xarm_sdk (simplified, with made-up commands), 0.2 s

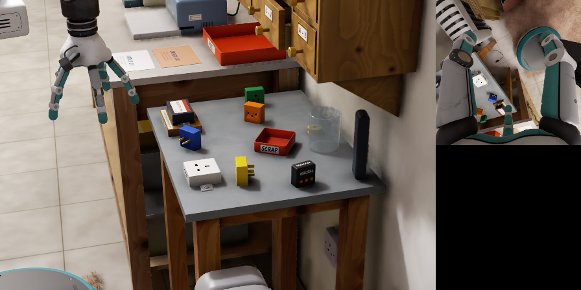R 222 -417 277, 0 0 -100, 0 100 0, 158, tips 0 -90 147, 85 -28 147, 53 73 147, -53 73 147, -85 -28 147. Base. Camera -78 -1810 872, 35 82 -45, 92 -40 -3
arm.set_servo_cartesian([222.5, -417.1, 276.6, 179.9, -0.1, 180.0])
arm.set_gripper_position(850)
arm.move_thumb(0.0, -89.8, 146.7)
arm.move_index(85.5, -27.9, 146.7)
arm.move_middle(52.8, 72.8, 146.7)
arm.move_ring(-52.8, 72.8, 146.7)
arm.move_little(-85.5, -27.9, 146.7)
base.move(0.0, 0.0, 0.0)

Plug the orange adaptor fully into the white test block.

arm.set_servo_cartesian([222.8, -417.8, 252.9, 179.9, -0.1, 180.0])
